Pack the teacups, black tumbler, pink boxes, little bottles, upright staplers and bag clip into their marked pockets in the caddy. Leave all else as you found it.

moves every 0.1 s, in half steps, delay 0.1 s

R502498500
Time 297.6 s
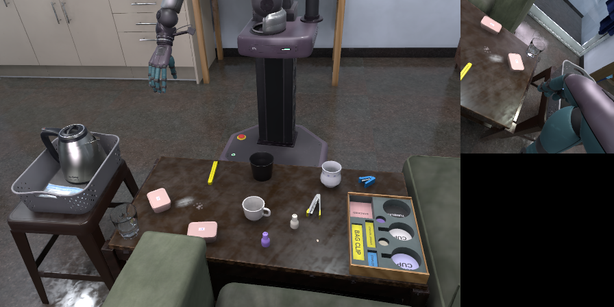C536 R429651578500600500472500404096t515488623i521606624m504606625r487607622l472604602e475523618

R507494492500494500500
R512486479498486500500
R521474461496476500500
R528464446496468500500
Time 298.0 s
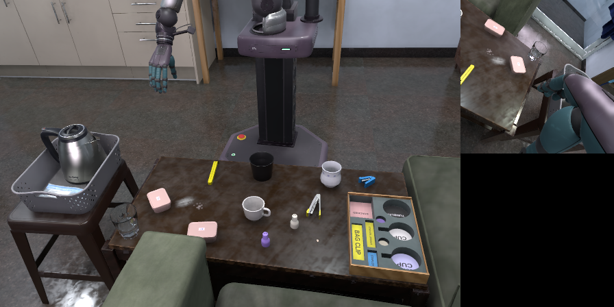C536 R430649576500600500476500403096t515488623i521606624m504606625r487607622l472604602e476523618

R535456434496460502500
R537452431496456502500
R539452429494454500500
R537452429494456500500
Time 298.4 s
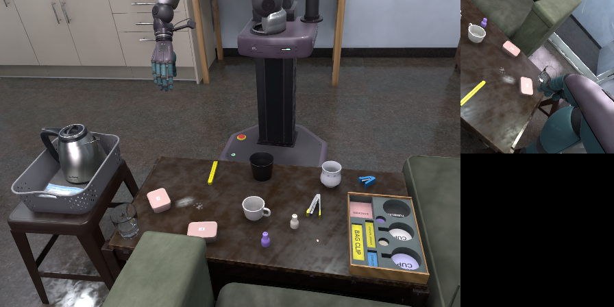C536 R437641563500600497504497400096t515488623i521606624m504606625r487607622l472604602e480520612

R537452429494456500500
R537452429494456500500
R539452429494454500500
R537452429494454500500
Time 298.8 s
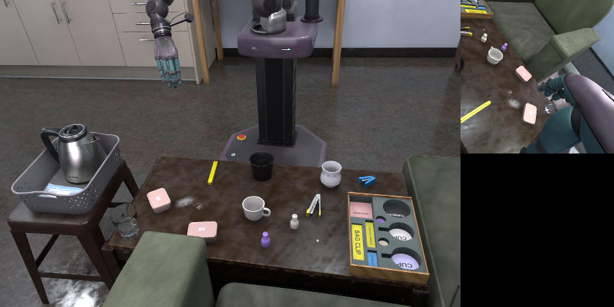C536 R442634552501600494527494404096t515488623i521606624m504606625r487607622l472604602e482519609

R537452429494456500500
R537452429494456500500
R539452429494456500500
R537452429494456500500
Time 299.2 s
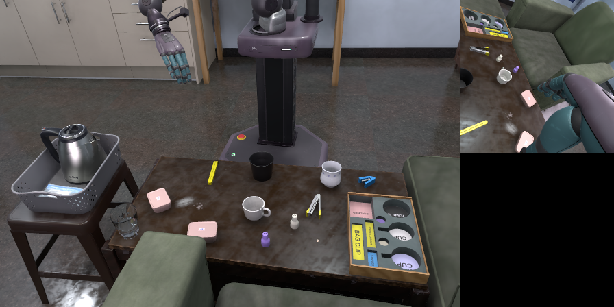C536 R449625539504600491552491415096t515488623i521606624m504606625r487607622l472604602e482519605

R537452431494456500500
R535454432494458500500
R530460442496464500500
R523468456496472500500
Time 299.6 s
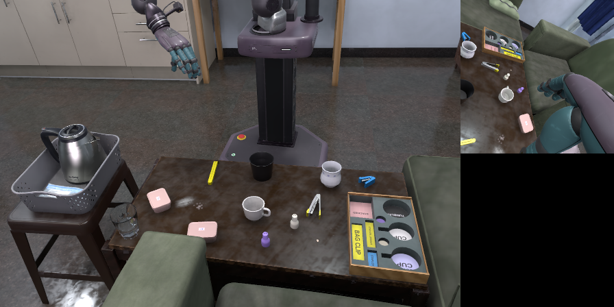C536 R455617526506599489573488433096t515488623i521606624m504606625r487607622l472604602e481520600

R516480473498482500500
hold
hold
hold
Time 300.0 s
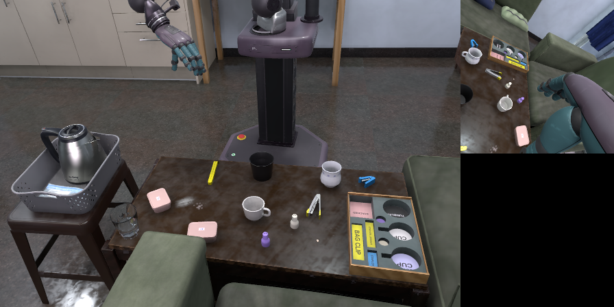C536 R458614521508599489580487441096t515488623i521606624m504606625r487607622l472604602e480522597

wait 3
R502498502
hold
hold
B500501500
B502509502
B505522505
B507536509
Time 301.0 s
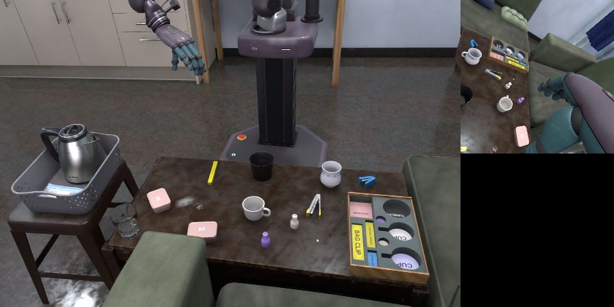C536 R458614521508599489580487441096t515488623i521606624m504606625r487607622l472604602e481522596

B509548511
B511556513
B512560513
B512559514
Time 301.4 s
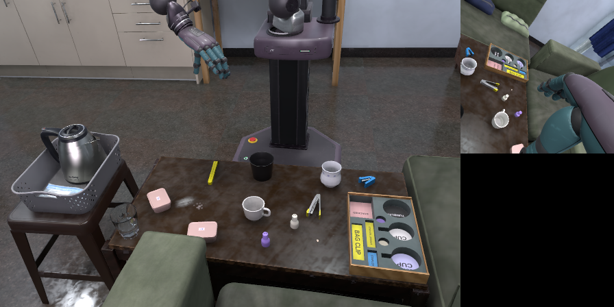C536 R480614510508599489581487443096t515488623i521606624m504606625r487607622l472604602e499522586

B510554513
B508545511
B506533508
B504519504
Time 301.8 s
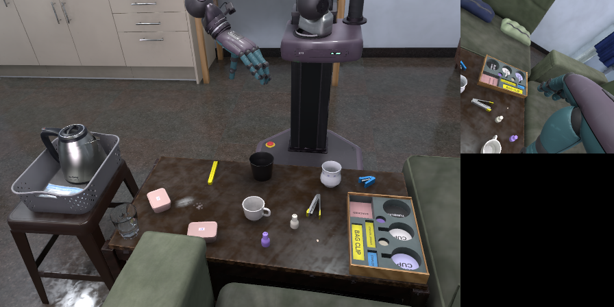C536 R508614496508599490584488447096t515488623i521606624m504606625r487607622l472604602e525522572

hold
hold
hold
hold
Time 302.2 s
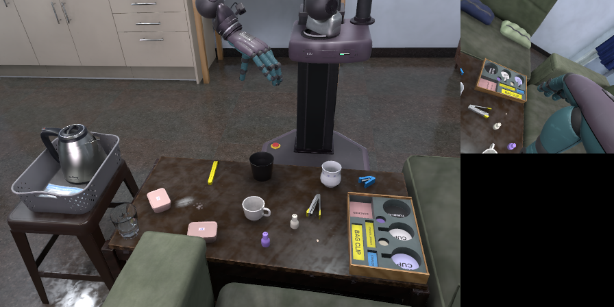C536 R510614495508599490584487447096t515488623i521606624m504606625r487607622l472604602e527522572

hold
hold
hold
hold
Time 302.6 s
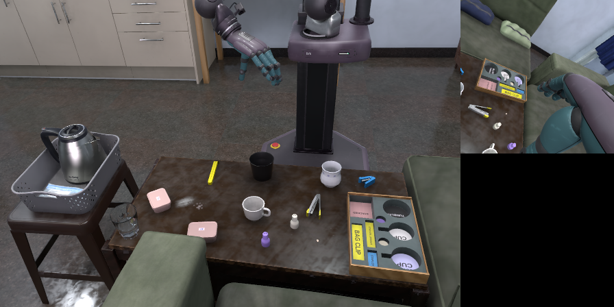C536 R510614494508599490584487447096t515488623i521606624m504606625r487607622l472604602e527522572

R502500502
R502506502e500508500
R502516502e500518500
R500528502e500530500
R500538502e500540500
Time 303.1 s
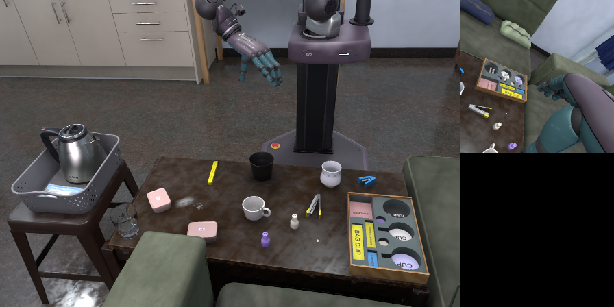C536 R510615494508599490584487447096t515488623i521606624m504606625r487607622l472604602e527523572

R500550502e498548498
R502560502e496554498
R502560502e496554498
R502554502e498552500
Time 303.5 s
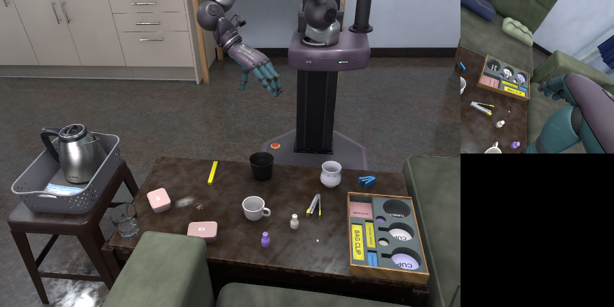C536 R510625494508599490584487447096t515488623i521606624m504606625r487607622l472604602e526533571

R500548502e500550500
R500548500e500552500
R500550500e500552500
R502550500e500552500
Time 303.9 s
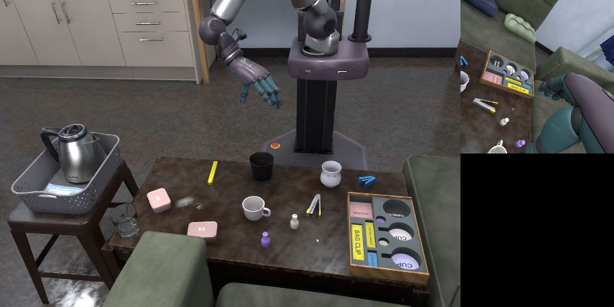C536 R510634494508599490584487447096t515488623i521606624m504606625r487607622l472604602e526542571

R502550502e500552500
R502552502e500552500
R502550502e500552500
R500550502e500552500
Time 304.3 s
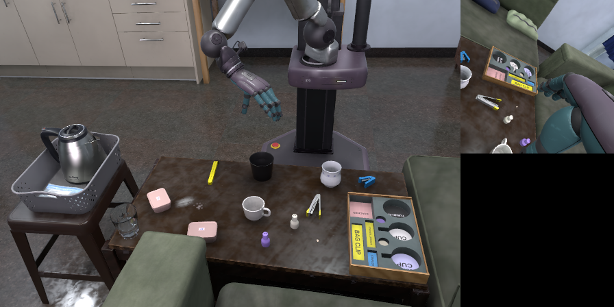C536 R510644494508599490584487447096t515488623i521606624m504606625r487607622l472604602e526552571

R500550502e500552500
R500548502e500552500
R502550500e500552500
R502550500e500552500
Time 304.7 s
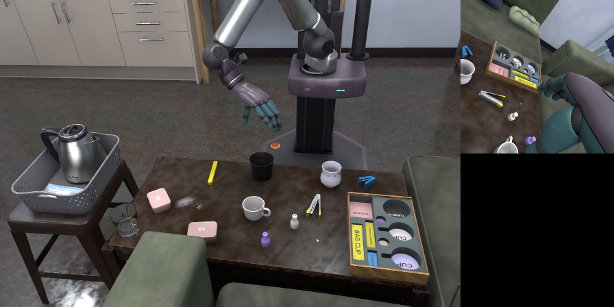C536 R510652494508599490584487447096t515488623i521606624m504606625r487607622l472604602e526558571

R502552502e500552500
R500550502e500552500
R500548502e500552500
R500548500e500552500
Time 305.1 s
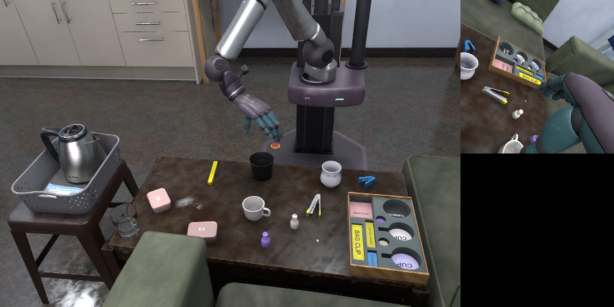C536 R510661494508599490584487447096t515488623i521606624m504606625r487607622l472604602e526568571

R502548502e502550500
R502544502e502548500
R502536502e506544502
R500524500e504532502
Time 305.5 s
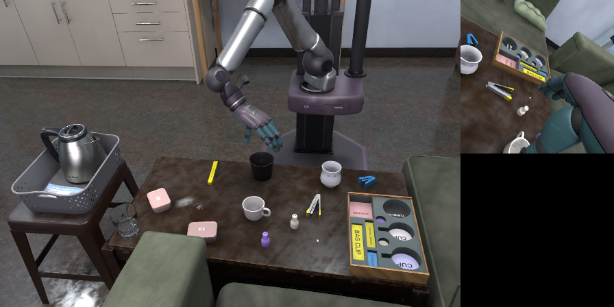C536 R510669494508599490584487447096t515488623i521606624m504606625r487607622l472604602e526576571

hold
hold
hold
hold
Rr500499500
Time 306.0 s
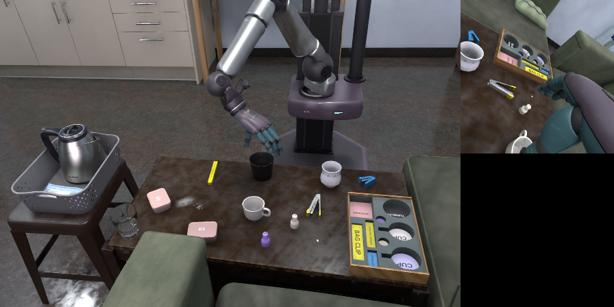C536 R510672494508599489584487447096t515488623i521606624m504606625r487607622l472604602e527580572

Ri501500500m501500500r500480501l501492504
Ri502500500m502500500r501448487l503463506
Rr502437457l507439486
Ri502500500r502458447l506446460
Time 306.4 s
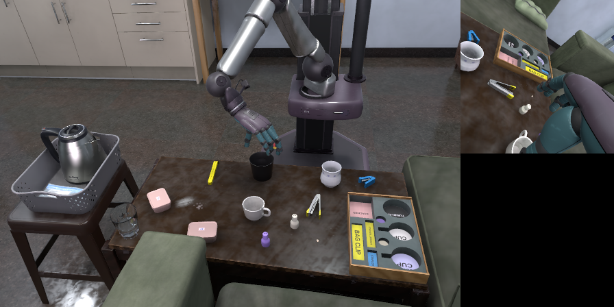C536 R510673494508599490584487447096t515488623i522605624m505606625r488568617l473580609e527580572

Rr502485460l505473455
Rr501499487l501496473
Rr500500498l500500491
R500498502t500505501i500493501m500494500r500500497l500500495
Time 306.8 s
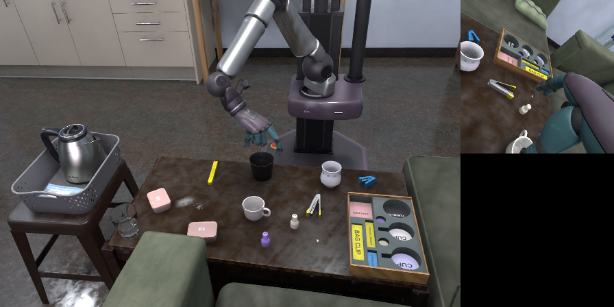C536 R510673494508599490584487447096t515488623i524605624m506606625r490540570l479539563e527581572

R493490510500506500500t500512501i500485501m500488500
R483484517500512500500t500512501i500486501m500488500
R474486524500522500500t500513500i500489500m500488500
R470496526502532498500t500512500i500489500m500488500
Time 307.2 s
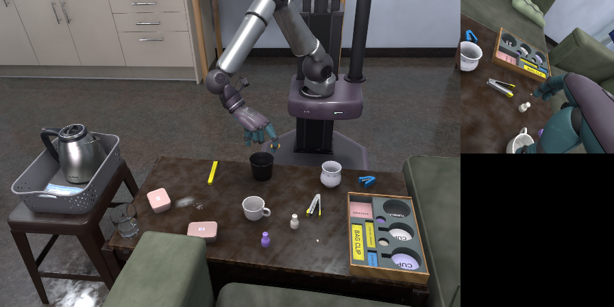C536 R508671496508599489580487442075t515501624i524590626m506593625r490540566l479539560e528579574

R470504528502540498500t500513500i500489500m500488500
R470510526502544498500t500513500i500489500m500488500
R470512528502546498500t500511500i500488500m501488500
R472514526502546498500t500510500i500495500m501488500
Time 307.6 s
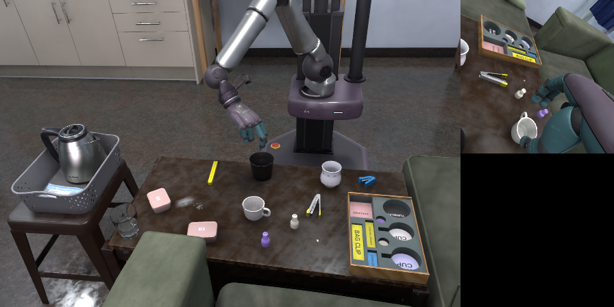C536 R502672501506599489563487423045t515517624i524575626m506578625r490540566l479539560e531577578

R472514526502546498500t500508500i500494500m500495500
R472514526502544498500t500502500m500496500
R472516526502544498500t500503500
R472516524502544498500t500504499i500496499m500496499r500500499
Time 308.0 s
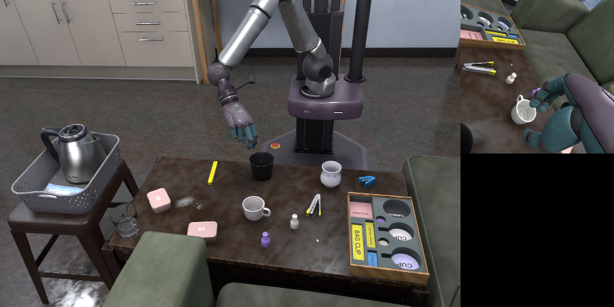C536 R497675505505599489539488409033t515523624i524570626m506570625r490540566l479539560e534575581

R472518524502546498500t500502500i500499500m500499500r500501500
R472518524502546498500
R472518524502546498500
R474518524502546498500
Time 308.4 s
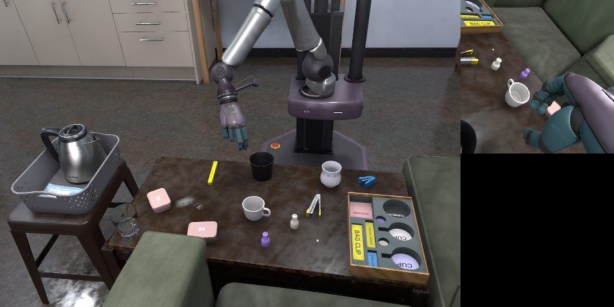C536 R492678509503599489512489401030t515525624i524569626m506569625r490541566l479539560e537573583

R474520524502544498500
R474520524504544500500
R474520524504544500500
R474520522502546500500
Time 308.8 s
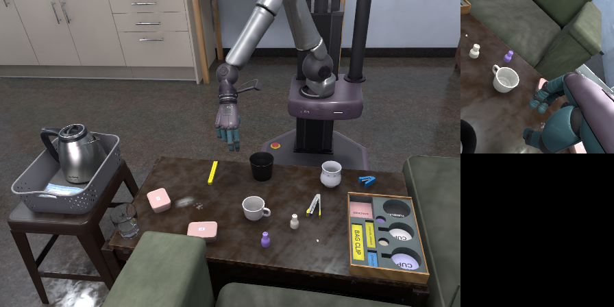C536 R488682513501600490488491401030t515525624i524569626m506569625r490541566l479539560e538572583

R474522522502546498500
R474522522502546498500
R474522520502544498500
R476522520502544498500
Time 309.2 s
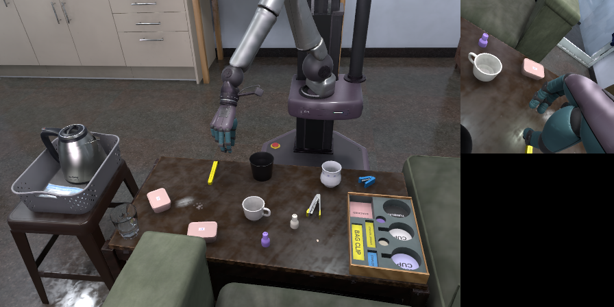C536 R482686517500600492458492410030t515525624i524569626m506569625r490541566l479539560e539572584

R476522520502544498500
R474522522502546498500
R476522520502542498500
R480524521504540498500e499504480
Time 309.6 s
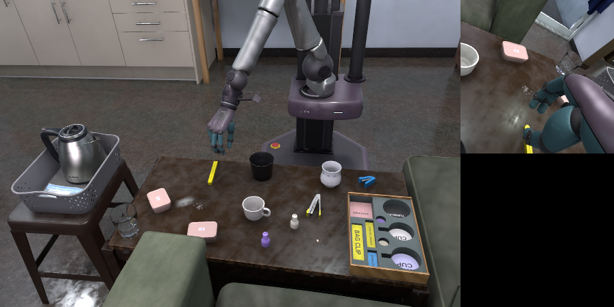C536 R478690520499600493437494422030t515525624i524569626m506569625r490541566l479539560e538572584

R481522519504538498500e518502443
R481524519504540498500e535502412
R477522518502544498500e537508402
R476524520502546498500e537514402
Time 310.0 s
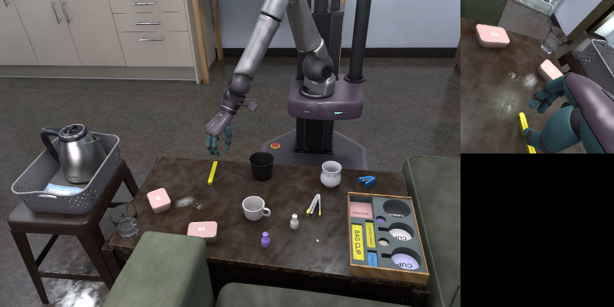C536 R474695524499600495419497442030t515525624i524569626m506569625r490541566l479539560e541574572

R475524518502546500500e535520404
R477524518502546500500
R477526518502546500500
R477528518502546498500
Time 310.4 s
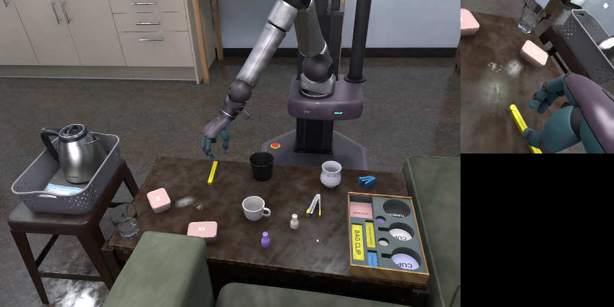C536 R470699527499600497406498467030t515525624i524569626m506569625r490541566l479539560e546578556

R479528518504546498500
R479530516504546498500
R481532517504544500500
R481536517502544500500e496542444
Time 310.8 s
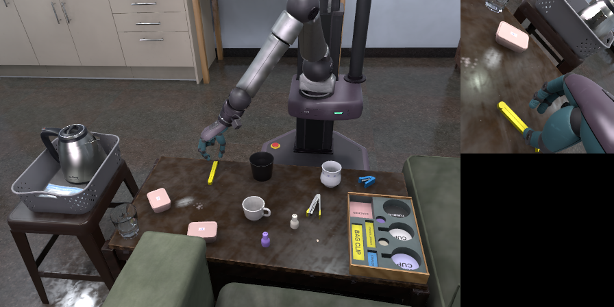C536 R467704530500600499400500491030t515525624i524569626m506569625r490541566l479539560e548582547

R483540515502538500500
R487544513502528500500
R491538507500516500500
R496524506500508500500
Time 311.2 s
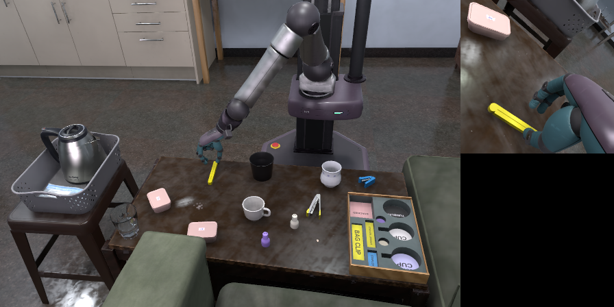C536 R464711532500600500401500512030t515525624i524569626m506569625r490541566l479539560e546590538

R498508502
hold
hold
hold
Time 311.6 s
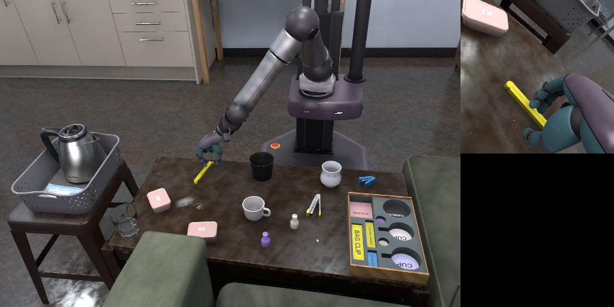C536 R463713533500600500401500514030t515525624i524569626m506569625r490541566l479539560e546592535

hold
R498478502500506498500e492478527
R492460503500512500500e486464547
R475454506500522500500e478466551
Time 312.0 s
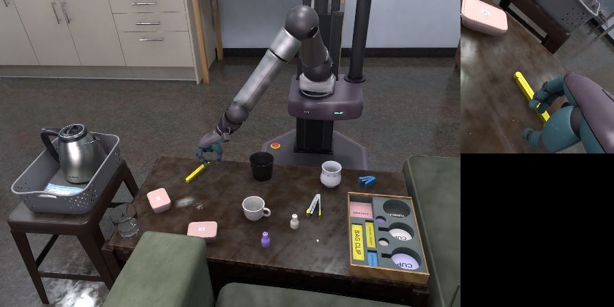C536 R463711533500600500402500517030t515525624i524569626m506569625r490541566l479539560e545590538

R463466507500530500500
R457490509500536500500
R457514509500536500500e454524501
R467534508500528500500e457534487
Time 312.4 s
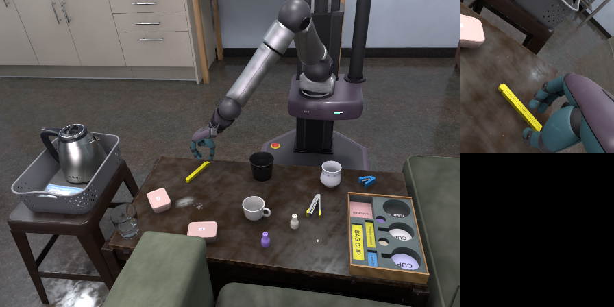C536 R457707534500600500406500534030t515525624i524569626m506569625r490541566l479539560e541588543

R477540506500518500500
R490530503
R496514502500504500500
hold
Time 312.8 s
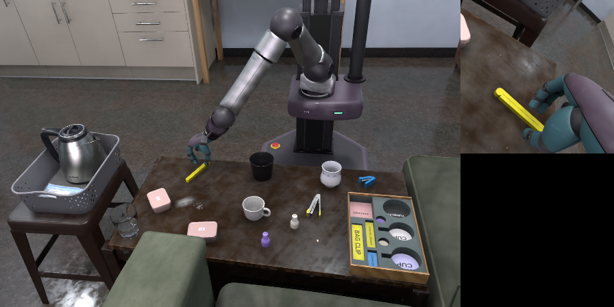C536 R453713535500600500410500544030t515525624i524569626m506569625r490541566l479539560e534594540

hold
R502500500
R502496500
R500480502500502500500
R496462502500506500500
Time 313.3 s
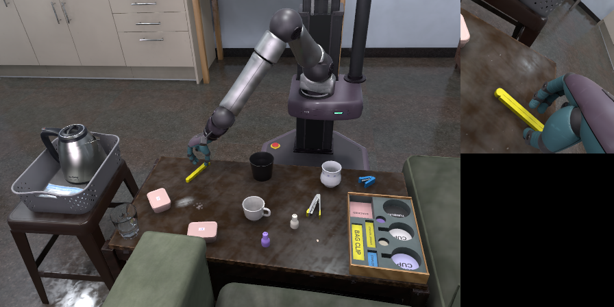C536 R453713535500600500410500544030t515525624i524569626m506569625r490541566l479539560e534594540

R490456503500512500500
R482466505500516500500e486486527
R477492506500518500500
R475516508500518500500
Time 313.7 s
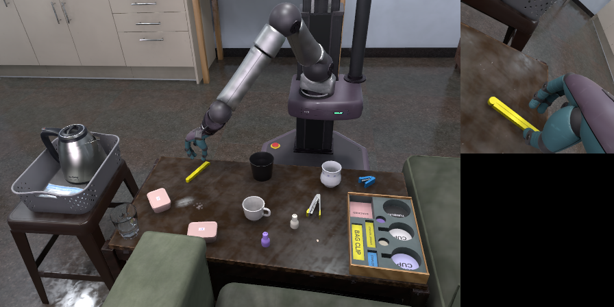C536 R451707535500600500414500551030t515525624i524569626m506569625r490541566l479539560e534591544

R484534505500516500500
R490538505
R496528502e482518493
hold
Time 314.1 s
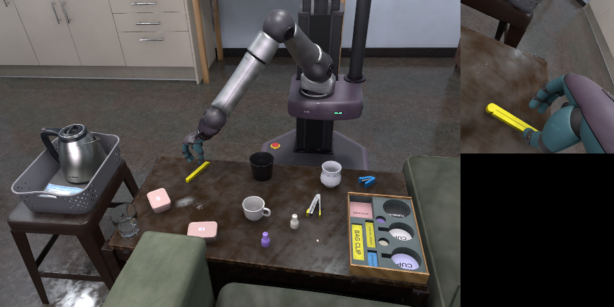C536 R448713536501600501418500558030t515525624i524569626m506569625r490541566l479539560e528596542

hold
hold
R502524500
R502548500498502502500t500506500i500494500m500494500
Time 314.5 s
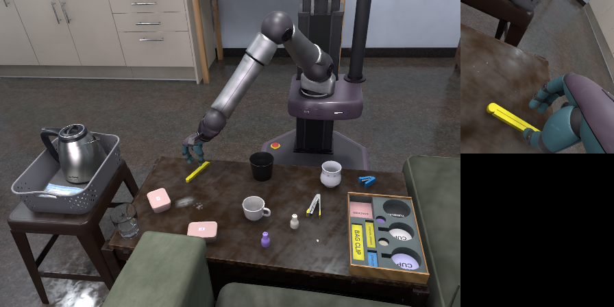C536 R448714536500600500418500558030t515525624i524569626m506569625r490541566l479539560e528596542

R502562500t500511500m500489500
R502554502i500493500m500492500
R502534502500500500500t500504500i500493500m500494500
R500516502i500498499m500499499
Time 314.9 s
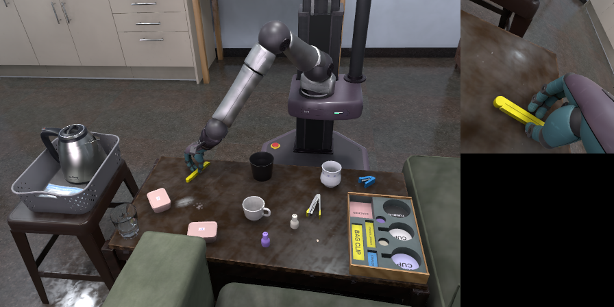C536 R448723536500600500419500559013t515533625i524562626m507561626r490541566l479539560e525602538

Rt501506498i499497499m500496498r500500499l500501499
Rt501511497m499496498r500500497l501500497
Rt502512496i499497499
Rt501512496i499495498m499494498r500500497l501500497
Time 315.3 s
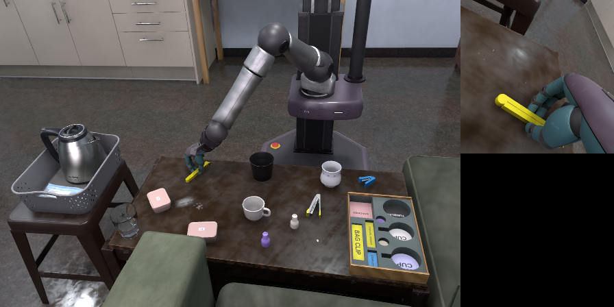C536 R448724536500600500419500558012t515533624i523560625m506560625r490541564l479539558e525603538

Rt502513496i499494498m500493497r500500497l501500497
R502496500
R504474500t501512496r500500497l500500498
R506446496500498500500r500500497l500500498e521464518
